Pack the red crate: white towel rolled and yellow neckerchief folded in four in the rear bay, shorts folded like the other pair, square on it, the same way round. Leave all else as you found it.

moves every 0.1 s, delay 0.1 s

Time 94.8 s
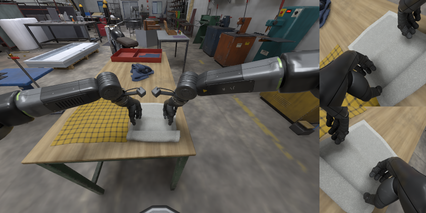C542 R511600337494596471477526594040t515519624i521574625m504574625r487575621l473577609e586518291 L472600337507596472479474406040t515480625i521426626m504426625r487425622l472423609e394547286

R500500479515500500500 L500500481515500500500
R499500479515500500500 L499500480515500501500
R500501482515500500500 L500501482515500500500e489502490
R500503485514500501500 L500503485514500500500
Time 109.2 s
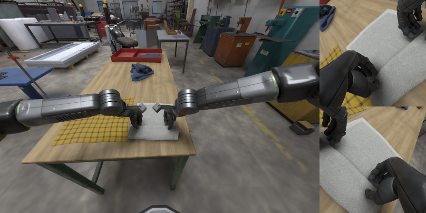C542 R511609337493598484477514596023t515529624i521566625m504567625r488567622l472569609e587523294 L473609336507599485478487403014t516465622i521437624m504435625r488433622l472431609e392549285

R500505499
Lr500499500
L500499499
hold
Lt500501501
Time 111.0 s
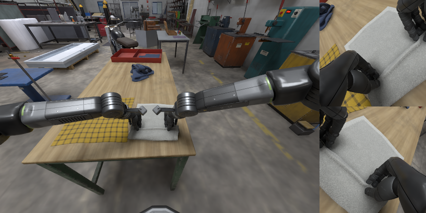C542 R511612337493598484477514596006t516531626i522552626m504553627r487548622l473549609e586525295 L473612336507599485478486403002t516465626i521448626m504449626r487452622l472450609e393551286

Rt501524492i498489496m501493496 Lt506454474i497527486m501513492
Rt503539483i498482492m501489494
Rt505548474i498476487m501486492 L500500499i496527486
Rm501488493
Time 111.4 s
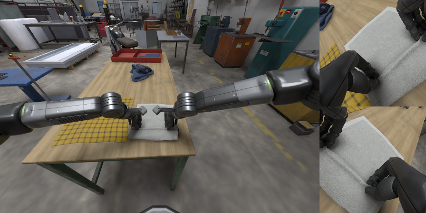C542 R511612337493598484477514596001t517534625i521551626m504551625r488547622l473549609e586525295 L473612336507599485478486403000t516463625i522448626m507449626r487453622l472451609e393551286

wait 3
R501500498
hold
hold
L500500498
hold
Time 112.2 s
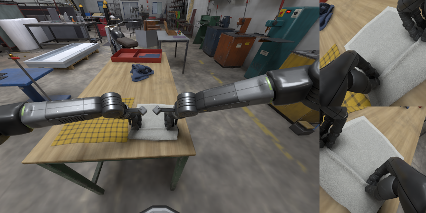C542 R511612337493598484477514596000t518536625i521552626m508551625r488547622l473549609e586525295 L473612336507599485478486403000t516463625i522448626m507449626r487453622l472451609e393551286

hold
hold
R501497498497500500500 L500497499496500500500
R501493498493500500500 L500493498493500500500
R501490498490500500500 L500490498491500500500
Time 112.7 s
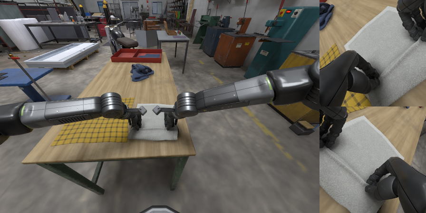C542 R511612336493598483477515596000t518536625i521552626m508551625r488547622l473549609e586525295 L472612336507598483478485404000t516463625i522448626m507449626r487453622l472451609e393550286

R500489498490500500500 L501490498490500500500
R500489497490500500500 L501490499490500500500
R500490496491500500500 L501490498490500500500
R501493493492500500500e500500500 L500492494492500500500
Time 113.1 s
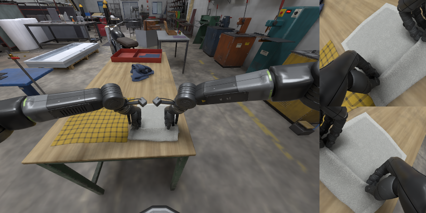C542 R511608335493595469477529593000t517536625i521552626m508550625r488547622l473549609e586525295 L473609335507595470478472407000t516463625i522448626m507449626r487453622l472451609e395549287

R500496489493500500500e500500500 L500495489493500500500
R500497487494500500500 L500497487494500500500
R500497487494500500500 L500497487494500500500
R501498487494500500500 L500498487494500500500
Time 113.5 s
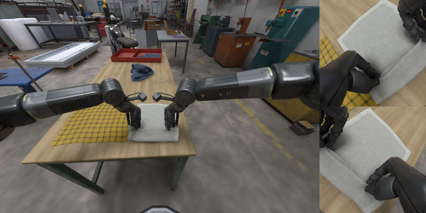C542 R511606331493591460477538590000t517536625i521552626m508550625r488547622l473549609e587525294 L473606331507591460478462410000t516463625i522448626m507449626r487453622l472451609e395548288

R501498487493500500500 L500498487493500500500
R501498487493499500500 L501498487493501500500
R500498488494500500500 L500498488494501500500e502496501
R500498491496500500500 L500498492e502496501
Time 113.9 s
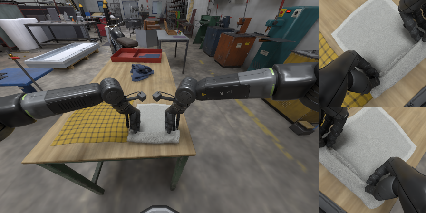C542 R511605326493587451477546586000t517536625i521552626m508550625r488547622l473549609e588526294 L473606326507587452478454414000t516463625i522448626m507449626r487453622l472451609e395548287

R501498496 L500498496
hold
hold
hold
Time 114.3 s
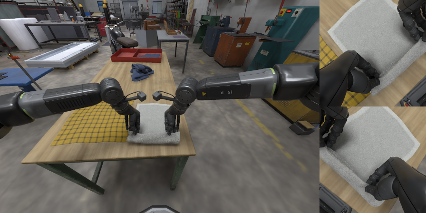C542 R511605324493585448477549584000t517536625i521552626m508550625r488547622l473549609e588526294 L473605324507586449477452415000t516463625i522448626m507449626r487453622l472451609e395547287

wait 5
R500497495501500500500 L500497495501500501500
R500495490502500500500 L500494490502500501500
R501493487503500500500e502489494 L500492487502500500500
R501492487503500500500 L501493487502499500500
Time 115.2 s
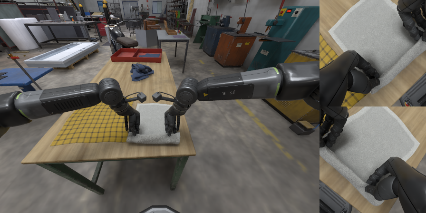C542 R511604321493586450477548585000t517536625i521552626m508550625r488547622l473549609e589525293 L473604322507587451478453414000t516463625i522448626m507449626r487453622l472451609e394546286

R500494489503500500500 L501495489503500500500
R500496491503500500500 L500496491504500500500
R501498491503500500500 L500497492504500500500
R501498493503500500500 L501498493
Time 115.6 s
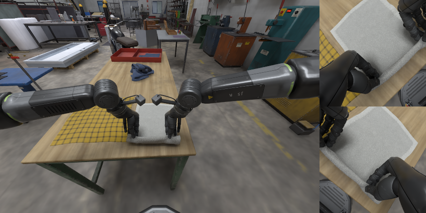C542 R511602318493588454477544587000t517536625i521552626m508550625r488547622l473549609e590521291 L473602318507589455478457412000t516463625i522448626m507449626r487453622l472451609e392545284

R500501500497500500500 L501501500497500500500
R500505508492500500500 L500505508491500500500
R500508513488500500500 L500508513488500500500
R500508514488500500500 L500508514488500500500
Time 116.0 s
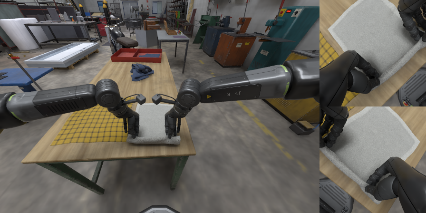C542 R511603319494586449477548584000t517536625i521552626m508550625r488547622l473549609e589522292 L473603319507586449478452415000t516463625i522448626m507449626r487453622l472451609e393546285

R500507513489500500500 L500507512489500500500
R501507511490500500500 L500506511490500500500
R501507511490500500500 L500507511490500500500
R500507511491500500500 L500507511491500500500
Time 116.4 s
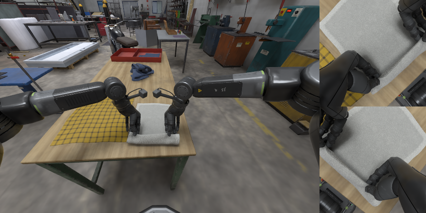C542 R511606324494577436477561576000t517536625i521552626m508550625r488547622l473549609e586529296 L473606323507577436478439424000t516463625i522448626m507449626r487453622l472451609e398549289

R500507509493500500500 L500508509493500500500
R500507507495500500500 L501507507495501500500
R501506505496500500500 L500506505496500500500
R501505505497500500500 L501505505497500500500e509502505
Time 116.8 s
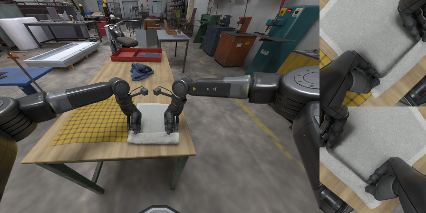C542 R511609327494570429477568569000t517536625i521552626m508550625r488547622l473549609e582535299 L473610327507570429478432430000t516463625i522448626m507449626r487453622l472451609e403552293

R500503503498500500500 L500503503498500500500
hold
hold
hold
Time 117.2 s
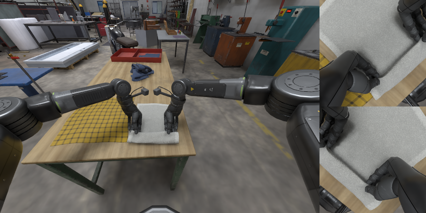C542 R511611328494568427477570567000t517536625i521552626m508550625r488547622l473549609e581538301 L473611328507568427478430432000t516463625i522448626m507449626r487453622l472451609e405552294

R501499499
hold
Rt504544476i497475488 Lt505458476m498512493r500499500
R500498500502500500500t502532485i499485493m497496497r499506501l498506501 L500497500502500500500t503469485i498517492m498506495r499494501l499495501
R500496500504500500500t499507496i500505500m497509500r499514501l498516502 L500495501504500500500t500495496i499497498m498492499r499484501l498487501
R501494501505500500500t497488500i498514500m498517501r499521500l500522500 L500494501505500500500t500514500i501484500m499481500r500478500l499480500
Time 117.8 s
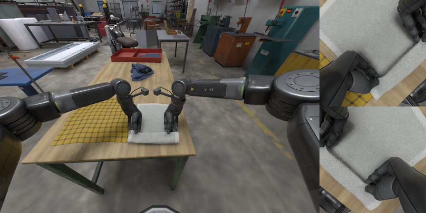C542 R511611329494569428477570568000t518536625i524552626m507550625r487549622l472550609e581538300 L473611328507569428478431432000t515462625i520447626m507449626r487451622l472449610e404552294

R501494501505500500500t498483500i496519499m498515500r500515500 L500494501505500500500t501518500i503482499m499483500r500482500l501482499
R500494501507500500500t499483501i498516499m498514501r501509499e500488497 L500494501507500500500t500517501i502484499m499486500r501491499
R500493502509500500500t500493500i499508499m499507500r501506499l501504500e501486496 L500494501509500500500t500507501i501494500m498491500r501494499l501495499
R500492502510500500500t500499500i499502500m500504500e504488495 L500493501510500500500t500501500i500499500m499494500l501498500
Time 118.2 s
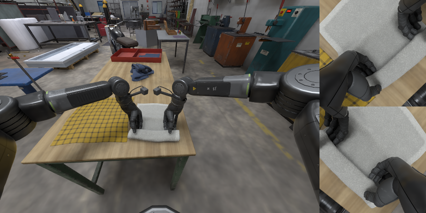C542 R511609330494575434477563574034t515522624i521572625m504570625r487569622l472572609e582534299 L472609330507575435478437425036t515478624i521428625m504429625r487430622l472427609e403551293

R500492501510500500500i500499500 L501492501510500500500t500499500i500501500r500499500
R500491498513500500500 L501491498513500500500i500501500m500502500
R501491495515500500500 L501492494515500500500m500504500
R501490493516500500500m500499500 L500490493516500500500
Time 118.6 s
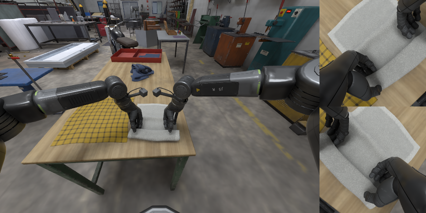C542 R511607331494583445477552582035t515522624i521572625m504572625r487572621l473574609e584529297 L473607331507584446478448417037t515478624i521428625m503425625r488427622l473426609e399548290

R500490492516500500500 L500490493516500500500
R500491492517500500500 L500491493516500500500
R500492492517500501500e501478488 L500492492516500500500e489492490
R501495490516500500500e500480489 L500495489516500500500
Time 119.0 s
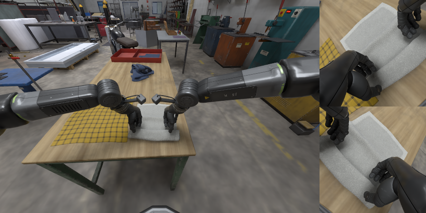C542 R511603329494595469477529593034t515522624i521571625m504571625r487572621l473574609e587520292 L473604329507595469478471407035t515478624i521428625m503428625r488428622l473426609e393546286

R501498487514500500500e504493494 L501498487515500500500
R500500485514500500500e507502498 L501500485514500500500
R501502485514500500500e506505500 L501501485514500501500
R501501486514500500500 L500501485514499501500
